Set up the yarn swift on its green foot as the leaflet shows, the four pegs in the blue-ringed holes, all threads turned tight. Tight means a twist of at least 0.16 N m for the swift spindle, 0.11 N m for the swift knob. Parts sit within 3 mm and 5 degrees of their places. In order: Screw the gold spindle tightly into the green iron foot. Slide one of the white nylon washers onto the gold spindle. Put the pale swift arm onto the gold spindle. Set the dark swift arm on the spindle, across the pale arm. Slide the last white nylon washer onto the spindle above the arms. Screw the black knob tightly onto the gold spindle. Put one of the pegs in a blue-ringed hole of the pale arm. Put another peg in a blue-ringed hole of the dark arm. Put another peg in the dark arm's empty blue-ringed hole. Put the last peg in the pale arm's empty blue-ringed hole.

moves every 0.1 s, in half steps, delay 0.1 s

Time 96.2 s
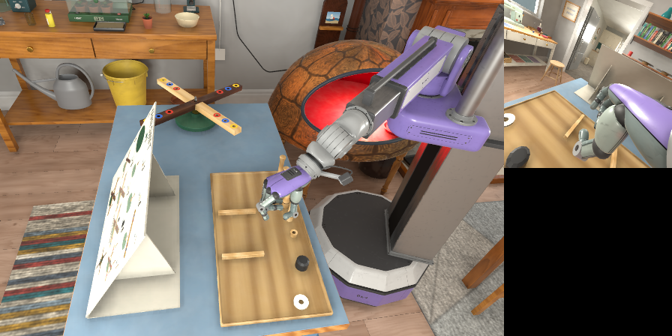C542 R525650372485594471413474459022t516520606i517577605m506536587r492531578l482532571e576607420

R552522391525474493500
R550528393527474491500
R547534401529476491500
R542540416527478489500
R531546437523482491500
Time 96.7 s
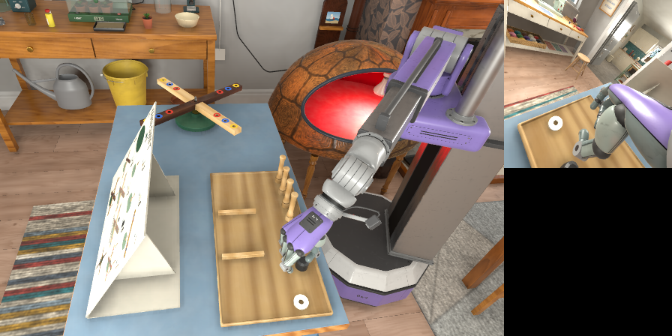C542 R536658347497600492422492438022t516520606i517577605m506536587r492531578l482532571e576607392

R520546462517486494500
R510542483510492497500
R504528496
hold
R502502502
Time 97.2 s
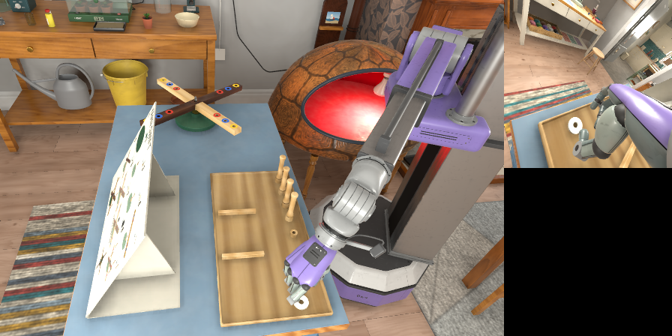C542 R539666342500600500426500432022t516520606i517577605m506536587r492531578l482532571e575612384

hold
hold
R502518500
R502536500
R502548502
R504546502
